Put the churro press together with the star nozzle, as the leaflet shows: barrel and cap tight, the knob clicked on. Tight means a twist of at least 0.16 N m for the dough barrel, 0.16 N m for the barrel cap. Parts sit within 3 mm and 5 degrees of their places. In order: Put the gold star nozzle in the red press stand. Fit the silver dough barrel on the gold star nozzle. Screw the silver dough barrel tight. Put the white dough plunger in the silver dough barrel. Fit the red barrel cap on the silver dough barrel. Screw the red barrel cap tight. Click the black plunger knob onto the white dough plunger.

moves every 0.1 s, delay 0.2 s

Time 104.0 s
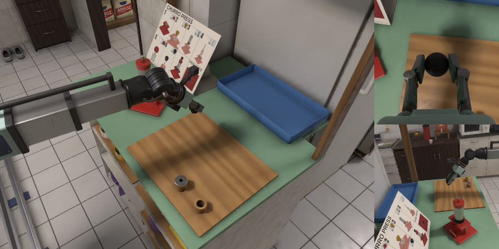C545 R507657445545575549574499433040e458613406

R453471540500490501500
R453471540501490501500
R453472540501490501500
R453471540501490500500
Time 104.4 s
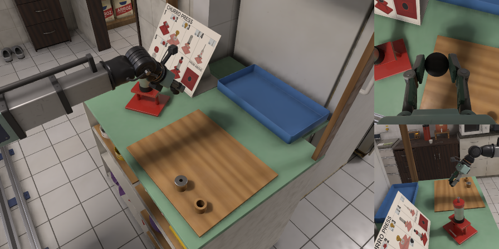C545 R490647459538575553582499443040e447604416

R453472540500489500500
R454472540500489500500
R459477538500491500500
R467482535501493500500
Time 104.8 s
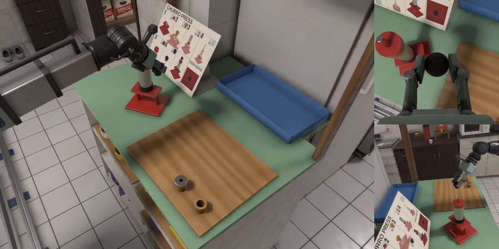C545 R473636473531575558588500453040e436596425

R478491527
R488498520
R495501511500499500500
hold
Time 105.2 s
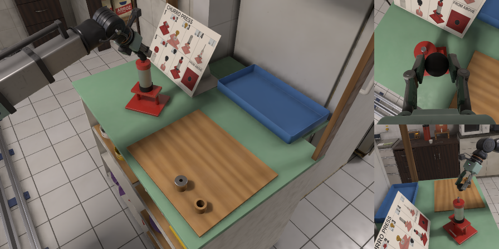C545 R462631484527575560592500460040e430592432

R500500501
hold
hold
hold
R500501504
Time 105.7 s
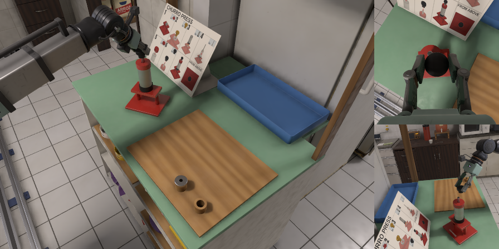C545 R461631487526575561592500461040e430593435

R499502509
R498503517
R498504521
R498506518
R499509512
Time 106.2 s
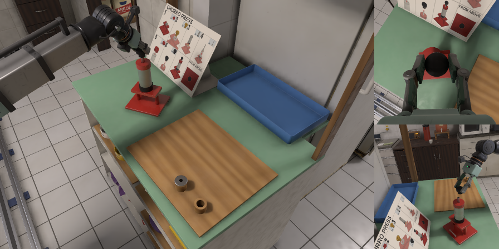C545 R461632491526575561592500461040e429593439

R499511506
R500511502
R500511500
R500510499
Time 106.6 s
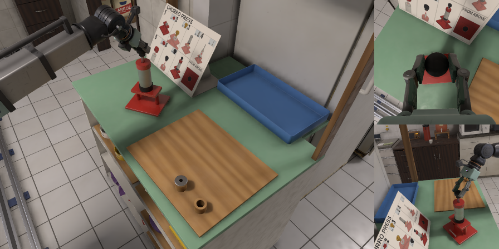C545 R461635495526575561592500461040e429595442

R500507500
hold
hold
R500507500
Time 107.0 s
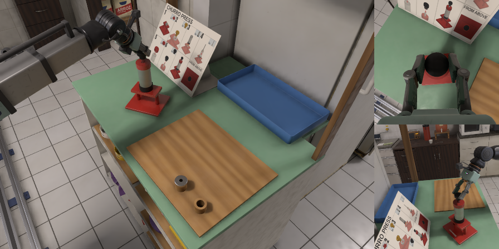C545 R460637495526575561592500461040e429598442

R500509500
R500512500
R500514501
R500514501
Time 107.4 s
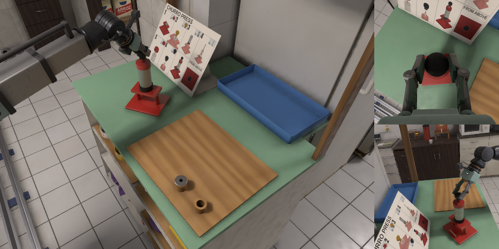C545 R460638495527574562592500461040e429599441

R500513501
R501510501
R501506501
R501501501
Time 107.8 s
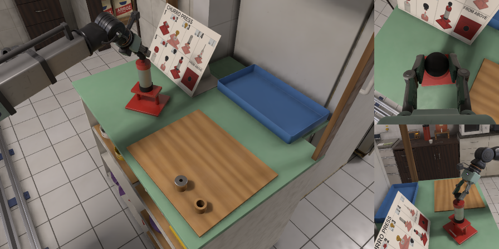C545 R460638495527574562592499461040e429599441

R500496501
R500493501
R500491500
R500496500
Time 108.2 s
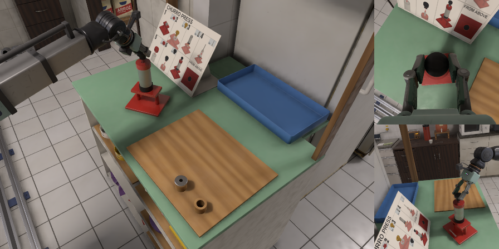C545 R460637495526575561592500461040e429598442

R500503500
R500507500
R500508500
hold
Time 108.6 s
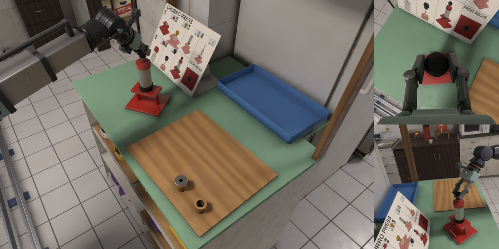C545 R461637495526575561592500461040e429598442

hold
R500503500
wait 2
R500503500500500501530
hold
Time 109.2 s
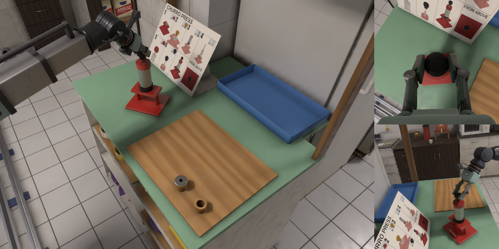C545 R460638495526575561592500461040e429599442

hold
hold
hold
hold
